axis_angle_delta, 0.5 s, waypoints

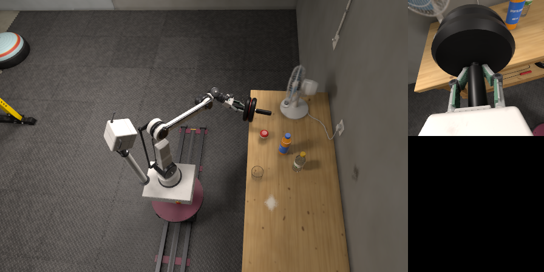R 457 -539 650, -11 -85 -52, -99 14 0, 32. Base. Camera -775 -568 2349, 50 14 -86, 13 -99 -9

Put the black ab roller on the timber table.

position: 0.1 -13.6 -0.1; rotation: -0.14 0.02 0.99 7.5; gripper: 0.0
